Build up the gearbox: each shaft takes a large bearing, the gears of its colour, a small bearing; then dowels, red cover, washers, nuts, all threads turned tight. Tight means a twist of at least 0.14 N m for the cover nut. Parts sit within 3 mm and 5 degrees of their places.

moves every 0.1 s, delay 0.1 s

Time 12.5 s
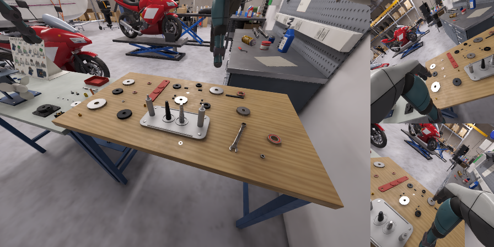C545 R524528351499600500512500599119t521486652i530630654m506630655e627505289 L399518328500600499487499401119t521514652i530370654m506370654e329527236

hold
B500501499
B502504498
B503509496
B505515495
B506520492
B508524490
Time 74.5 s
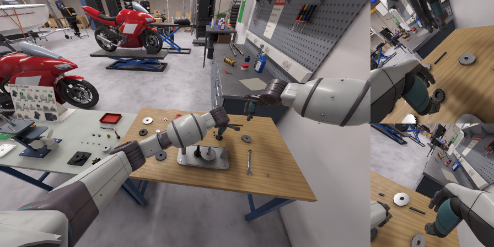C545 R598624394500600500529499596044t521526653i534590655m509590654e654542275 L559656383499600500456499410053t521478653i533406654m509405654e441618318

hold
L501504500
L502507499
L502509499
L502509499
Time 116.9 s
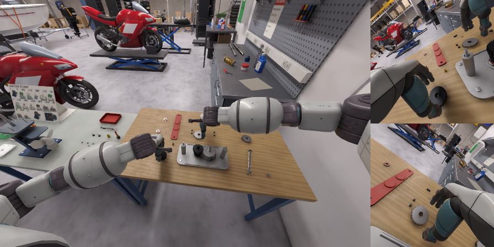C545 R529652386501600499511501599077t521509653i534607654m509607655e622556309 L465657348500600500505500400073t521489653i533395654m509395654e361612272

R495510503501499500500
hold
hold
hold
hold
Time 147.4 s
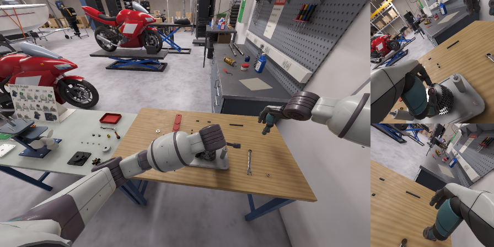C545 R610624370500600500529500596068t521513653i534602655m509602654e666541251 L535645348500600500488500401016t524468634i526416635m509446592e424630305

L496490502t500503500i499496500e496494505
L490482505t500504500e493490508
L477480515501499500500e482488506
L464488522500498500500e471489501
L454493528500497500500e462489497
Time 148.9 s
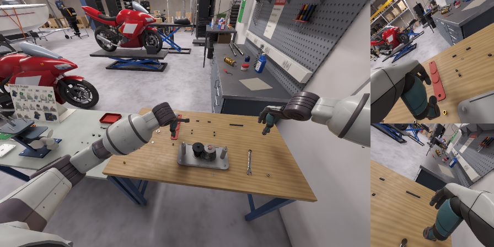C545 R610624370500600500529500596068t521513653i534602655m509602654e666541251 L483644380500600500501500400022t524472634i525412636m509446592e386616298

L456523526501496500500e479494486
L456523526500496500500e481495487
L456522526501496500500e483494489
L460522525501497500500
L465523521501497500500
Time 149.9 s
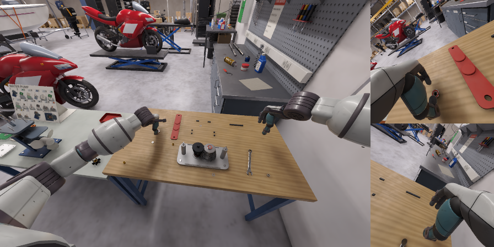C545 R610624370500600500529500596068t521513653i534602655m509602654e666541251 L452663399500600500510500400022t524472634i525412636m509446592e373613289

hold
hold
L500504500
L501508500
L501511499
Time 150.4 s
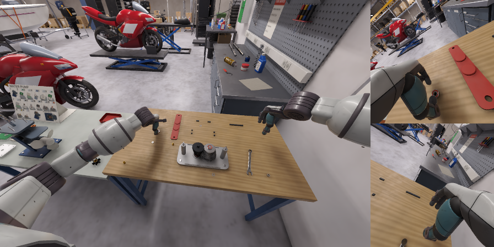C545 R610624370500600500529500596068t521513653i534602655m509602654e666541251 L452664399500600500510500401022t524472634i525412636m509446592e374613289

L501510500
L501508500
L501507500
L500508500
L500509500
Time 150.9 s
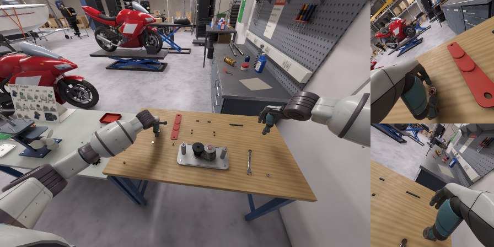C545 R610624370500600500529500596068t521513653i534602655m509602654e666541251 L452669398500600500510500401022t524472634i525412636m509446592e375615288

L500507500
hold
hold
L501499499
L501496498i500499501
L501496499
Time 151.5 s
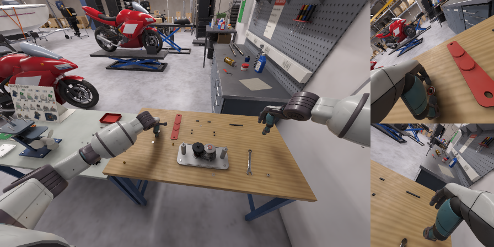C545 R610625370500600500529500596068t521513653i534602655m509602654e666541251 L452670399500600500511500401022t524472634i525412635m509446592e375616288

hold
hold
hold
hold
Lt500496500i500504500
Lt500495500i501506500
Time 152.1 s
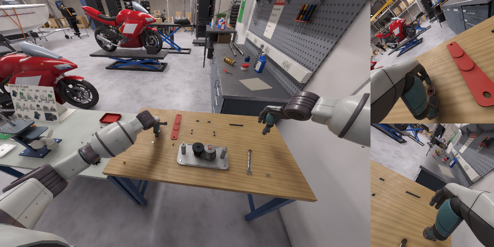C545 R610624370500600500529500596068t521513653i534602655m509602654e666541251 L452669398500600500510500401022t524472634i525412636m509446592e375615288

hold
Li501506500
Lt500499500i500506500
Lt500498500i500506500
Lt500497500i501506500
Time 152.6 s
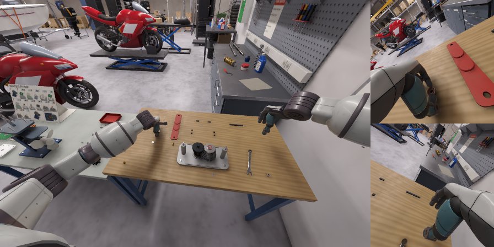C545 R610624370500600500529500596068t521513653i534602655m509602654e666541251 L452669398500600500510500401011t524466634i526422636m509446592e375615288

Lt500496500i501506500
Lt500500499i500502499
Lt500498498i500503497m500500499
Lt500495497i501505496m500501496
hold
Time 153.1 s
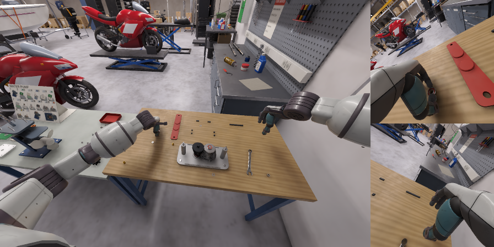C545 R610625370500600500529500596068t521513653i534602655m509602654e666541251 L452669398500600500510500401010t524465634i526424636m509446592e375615288

Lt500496498m500500496
Lm500500496
Lm500500496
hold
Lm500500496
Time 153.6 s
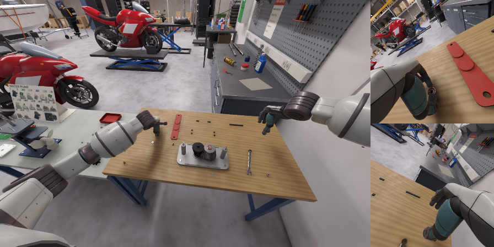C545 R610624370500600500529500596068t521513653i534602655m509602654e666541251 L452669398500600500510500401009t524465634i526424636m509447585e375615288

L500499500
L501495499
L502488498m500499498e497494503
L508480494500501500500
L516474489500502500500
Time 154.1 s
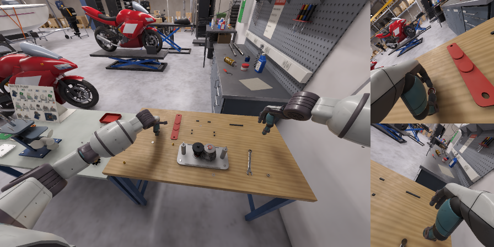C545 R610624370500600500529500596068t521513653i534602655m509602654e666541251 L453666398500600500510500401010t524465634i526424636m509446581e374615288

L528473480500503500500m500498498
L537473474500504500500
L543474469499504500500e511503509
L544475469499504500500e514503511
L544475469499504500500e517504513
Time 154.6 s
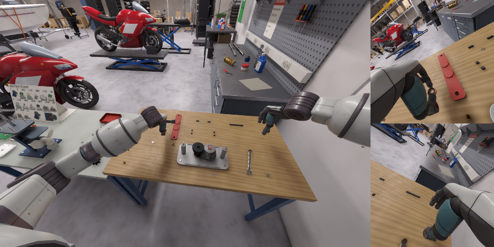C545 R610625370500600500529500596068t521513653i534602655m509602654e666541251 L469653386500600501505501400011t524465634i526424636m509444578e376614291

L545476468499505500500
L545477468499505500500
L545476469500505500500
L545479468500504501500
L547484466499504501500e532508517
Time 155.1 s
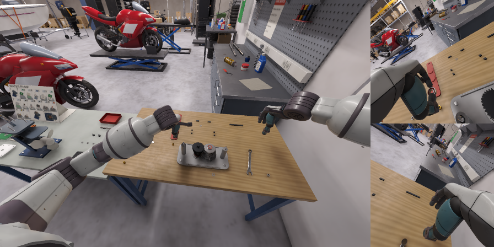C545 R610624370500600500529500596068t521513653i534602655m509602654e666541251 L491641371501600501497501400011t524465634i526424636m509444578e386618297

L548490466499505500500e534509515
L548495467499505500500e535510513
L544501468499504500500
L539504472499504500500
L528508480
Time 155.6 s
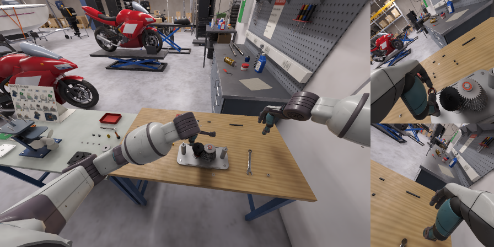C545 R610625370500600500529500596068t521513653i534602655m509602654e666541251 L513637354500600500490500401011t524465634i526424636m509444578e403623303

L517510488
L506508495
hold
hold
hold
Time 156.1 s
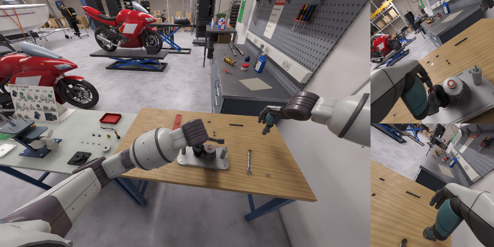C545 R610624370500600500529500596068t521513653i534602655m509602654e666541251 L519641350500600500488500401011t524465634i526424636m509444578e410626303

hold
L501502501
L501504501
L500507501
L500508501
L500509500
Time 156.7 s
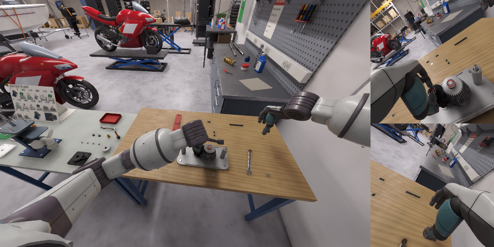C545 R610625370500600500529500596068t521513653i534602655m509602654e666541251 L519642350500600500488500401011t524465634i526424636m509444578e409627302

L500509500
L500509501
hold
hold
hold
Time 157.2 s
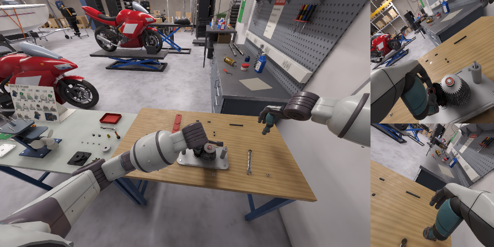C545 R610624370500600500529500596068t521513653i534602655m509602654e666541251 L520645350500600500488500401011t524465634i526424635m509444578e409628301

Lt500497499i500504499
Lt500499500i500501500
Lt500501500i500499500
hold
Lt500501500i500498500
Lt500502500i500498500
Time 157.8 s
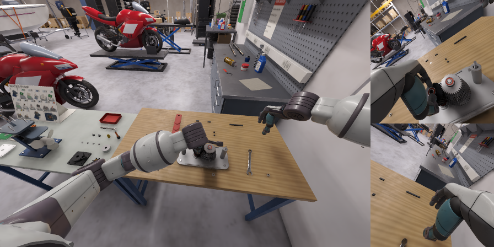C545 R610625370500600500529500596068t521513653i534602655m509602654e666541251 L520645350500600500488500401012t524466634i526423635m509444578e409628301

Lt500504501i499497500
Lt500505501i499496500
Lt500503500m500501502
Lt500499499i500497500m500501507
Lt500497499m500500507
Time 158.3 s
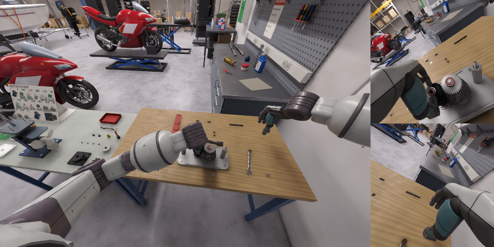C545 R610625370500600500529500596068t521513653i534602655m509602654e666541251 L520645350500600500488500401019t524471634i526418636m509444579e409628301

Lm500500507
Lt500498500m500500507
Lm500501506
Lm500501504
hold
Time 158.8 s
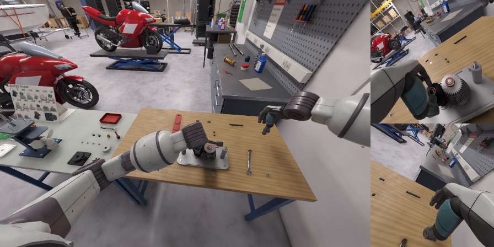C545 R610625370500600500529500596068t521513653i534602655m509602654e666541251 L520645350500600500488500401016t524468633i526417636m509445591e409628301

L499494500t500497500i500504500e498496504
L497484499t500499499i500502499e498492507
L486476498t500497499i500503499m500500498e491490506
L470474496500499500500t500498500i500501500m500500501e478489499
L455481494500497500500t500501500i500501500m500500501e463490490
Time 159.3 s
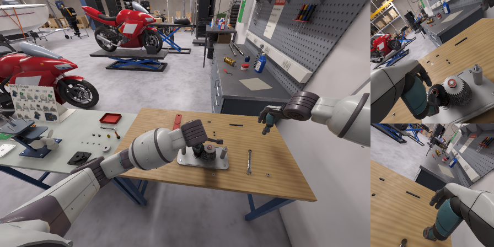C545 R610624370500600500529500596068t521513653i534602655m509602654e666541251 L518640350500600500488500401012t524466633i526419635m509446592e407625303

L447490494500496500500t500498499i500503499m500500499e454489482
L444500493500496500500t500498500i500501500m500499500e448488475
L443506493500496501500t500499500i500501500e446487470
L444509493500496501500t500500501i500499501m500500501e446484466
L445513493499496500500e447482463
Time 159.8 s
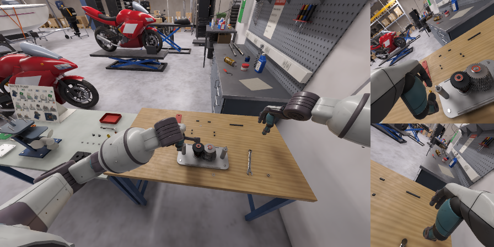C545 R610624370500600500529500596068t521513653i534602655m509602654e666541251 L493636346500600501494501400010t524463633i526421635m509445592e385620293

L445515493499496500500e448478461
L445517493500496500500e450474460
L446516493500496500500e451468460
L446517492500495500500e454464461
L446516493500495500500e457459462
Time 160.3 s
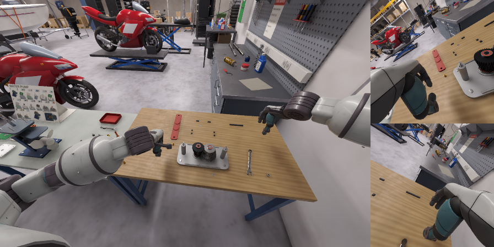C545 R610624370500600500529500596068t521513653i534602655m509602654e666541251 L465643343500600500501500400010t524464633i526421635m509446593e359608274

L446516493500496500500e459454463
L445516494500496500500e463449466
L445517493500496500500e467445469
L446516493500496500500e472442473
L446516493500496500500e476440477
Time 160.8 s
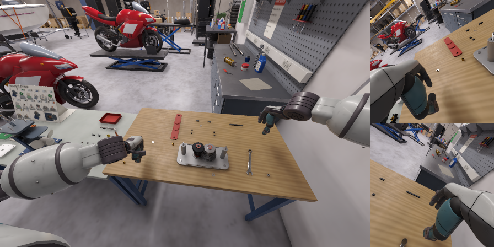C545 R610624370500600500529500596068t521513653i534602655m509602654e666541251 L438651339500600500508500400010t524464633i526421635m509446593e339584256

L448517494500496500500
L452518494500496500500
L462516496500497500500
L475516497
L488513498500499500500
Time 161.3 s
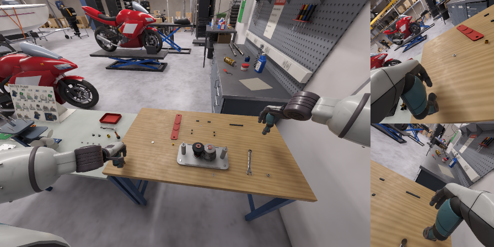C545 R610624370500600500529500596068t521513653i534602655m509602654e666541251 L414660336500600500515500401010t524464633i526421635m509446593e331559248

hold
L499502500
hold
hold
L502503500
L503506501
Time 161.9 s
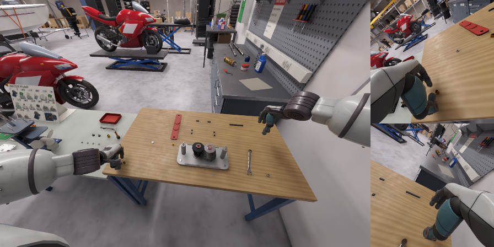C545 R610624370500600500529500596068t521513653i534602655m509602654e666541251 L410663336500600500516500401010t524464633i526421635m509446593e331558247

L504508501
L503508502
L502510501
L501511500
L501511500
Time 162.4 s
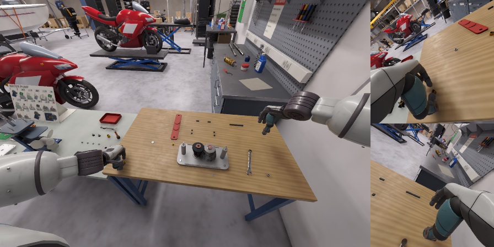C545 R610624370500600500529500596068t521513653i534602655m509602654e666541251 L412667337500600500516500401010t524464633i526421635m509446593e331563247

L500510500
L500507500
hold
hold
L500501499
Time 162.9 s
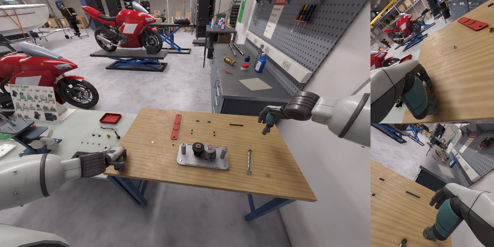C545 R610624370500600500529500596068t521513653i534602655m509602654e666541251 L412670337500600500516500401010t524463633i526421635m509446593e332566247

L500500499i499499501
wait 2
Lt500498500i500501501
Lt500495500i501505500
hold
Li501505500
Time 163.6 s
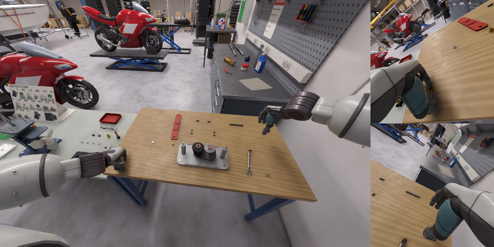C545 R610624370500600500529500596068t521513653i534602655m509602654e666541251 L412670336500600500516500401007t524461633i526422635m509446593e332566247

Lt500498500i500505500
Lt500498500
Lt500497500i500504501
Lt500500499i500501500
Lt500499498i500501499m500500497
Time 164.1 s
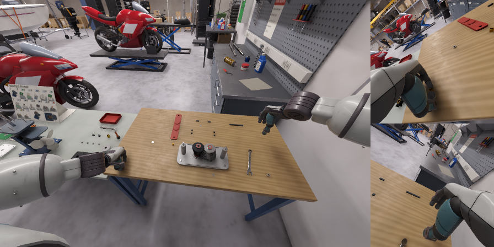C545 R610624370500600500529500596068t521513653i534602655m509602654e666541251 L412670336500600500516500401000t524458634i527429635m509446593e332566247

Lm500501496
Lt500496499i500503499m500500496
Lm500500496
Lm500500496
Lm500500496
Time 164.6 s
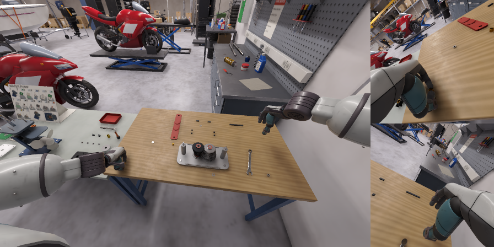C545 R610624370500600500529500596068t521513653i534602655m509602654e666541251 L412670336500600500516500401000t524457633i527429635m509446588e332566247

L500498500
L501492500m500499498
L507484502
L516477503500501500500
L530475505500503500500
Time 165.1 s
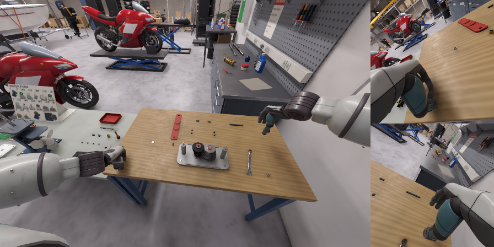C545 R610624370500600500529500596068t521513653i534602655m509602654e666541251 L413667337500600500516500401000t524457633i527429635m509445583e332564247

L543476507500505500500
L552478509500505500500e517549518
L555480510500505500500e523554523
L556480510500505500500e528555528
L557481510499506500500e532554531
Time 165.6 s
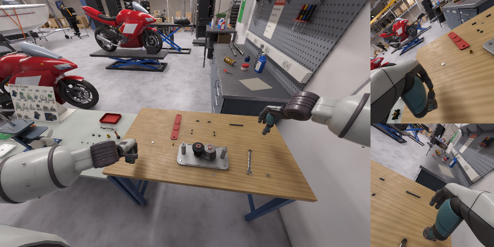C545 R610624370500600500529500596068t521513653i534602655m509602654e666541251 L434655340500600501509500400000t524457633i527429635m509445583e338581254

L556482509499506500500e536550535
L556480510500506500500e540545537
L556480509500505500500e543540539
L556481509500505500500e546535541
L555481510500505500500
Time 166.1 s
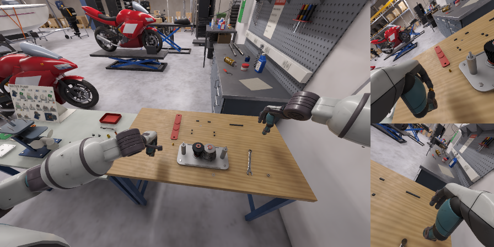C545 R610624370500600500529500596068t521513653i534602655m509602654e666541251 L462646345500600500499500400000t524457633i527429635m509445583e356606271

L556481510500506500500
L554482510500506500500
L550485509500505500500
L541491506500504500500e538510527
L528499504e525506517
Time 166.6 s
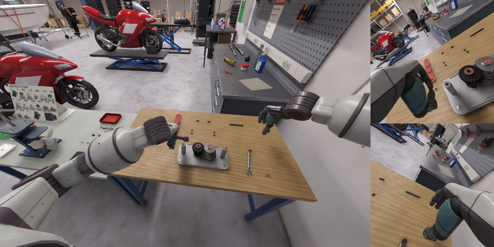C545 R610624370500600500529500596068t521513653i534602655m509602654e666541251 L488637350500600500490500401000t524457633i527429635m509445583e380618291

L514504503501501500500t501498499
L505505501
hold
hold
hold
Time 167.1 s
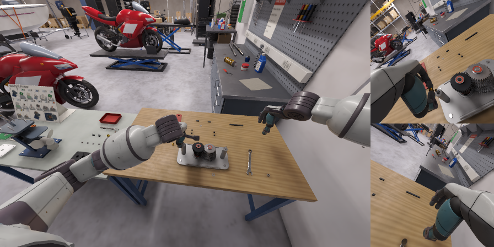C545 R610624370500600500529500596068t521513653i534602655m509602654e666541251 L497637351500600500488500401000t524457633i527429635m509445583e388620295

L504502502
L506504503
L506506503
L502506501
L500507500
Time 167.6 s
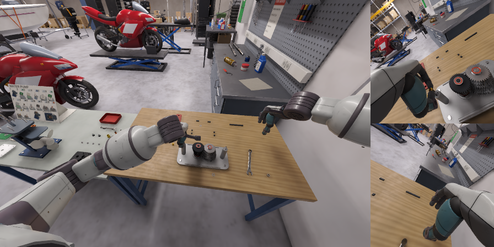C545 R610624370500600500529500596068t521513653i534602655m509602654e666541251 L498638352500600500488500401000t524457633i527429635m509445583e389621295

L499508500
L500508500
L500507500
L500507500
L500507500
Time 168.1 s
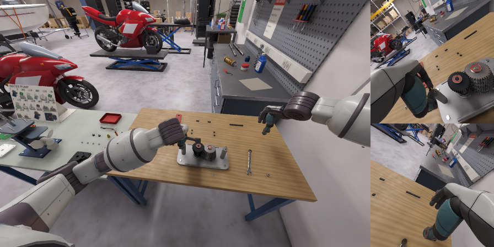C545 R610624370500600500529500596068t521513653i534602655m509602654e666541251 L498642352500600500488500401000t524457633i527429635m509445583e389622294

L500507500
L500506500
L500504500
L500502500
hold
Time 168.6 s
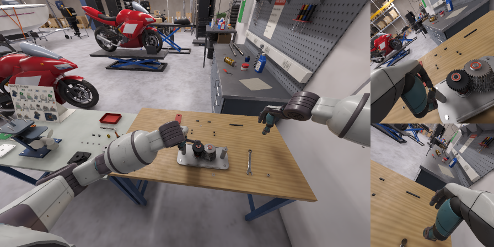C545 R610624370500600500529500596068t521513653i534602655m509602654e666541251 L498645352500600500488500401000t524458633i527430635m509445583e388623293

hold
Lt500499500i500502500
Lt500499500i500500501
Lt500501500i500499500
hold
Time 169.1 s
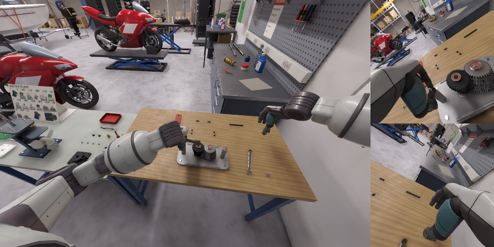C545 R610624370500600500529500596068t521513653i534602655m509602654e666541251 L498645352500600501488501401000t524458633i527430635m509445583e388623293

Lt500501500i500498500
Lt500502500
Lt500505500i499495500
Lt501506500i499494500
hold
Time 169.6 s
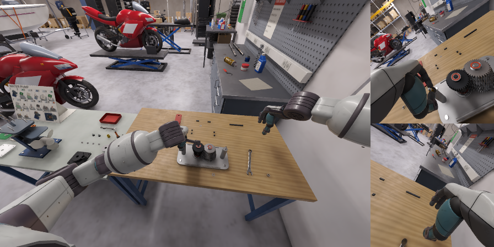C545 R610624370500600500529500596068t521513653i534602655m509602654e666541251 L498645352500600500488500401004t524460633i527427634m509445583e388623293

Lt500503500
Lt500499500m500501503
Lt500497500m500501506
Lt500497500m500500507
Lm500500506
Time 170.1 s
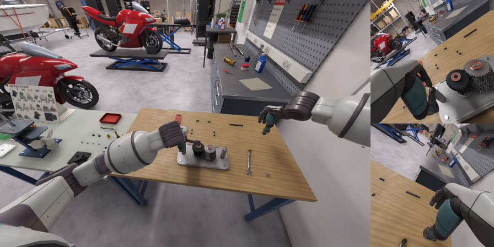C545 R610624370500600500529500596068t521513653i534602655m509602654e666541251 L498645352500600500488500401009t525464633i526422635m509446586e388623293

Lt500498500i500500501
L499498501t499500500i500498501
L498489502
L495480505500501500500
L489486512500506500500m500500501
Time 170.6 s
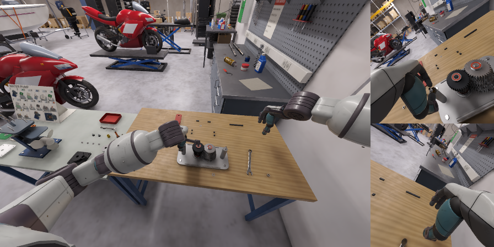C545 R610624370500600500529500596068t521513653i534602655m509602654e666541251 L498644352500600500488500401009t524463633i526421636m509446592e388622293

L483501518500512500500e474481497
L480514520500516500500e467480491
L481519518500519500500
L483521516500521499500
L484522516500521499500
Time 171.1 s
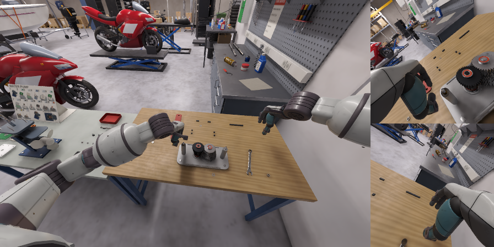C545 R610624370500600500529500596068t521513653i534602655m509602654e666541251 L491644359499600500468500405009t524463633i526420636m509446593e378614292

L484521516500521499500
L484522516500521499500
L485523516500521499500
L486524515500520499500
L489523512500516499500
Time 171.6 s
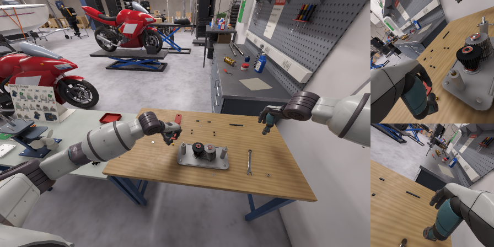C545 R610624370500600500529500596068t521513653i534602655m509602654e666541251 L483655367499600500436500423009t524463633i526420636m509446593e368607289

L492520508500510499500
L496514503500505499500
L498506501
hold
hold
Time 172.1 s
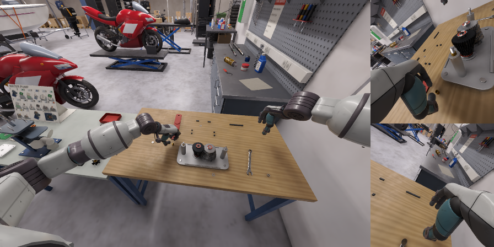C545 R610624370500600500529500596068t521513653i534602655m509602654e666541251 L480663371500600500424500435009t524463633i526420636m509446593e366605288

hold
L501503499
L503506498
L504509497
L504508498
L502509499
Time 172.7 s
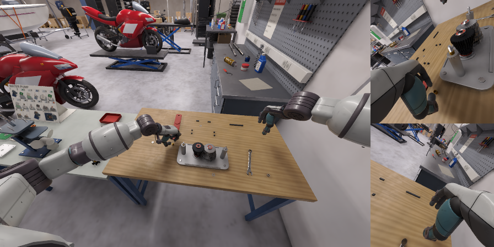C545 R610624370500600500529500596068t521513653i534602655m509602654e666541251 L481665370500600500424500435009t524463633i526420636m509446593e367606288

L501511500500500501500
L500512500
L500511500
L499507500
hold
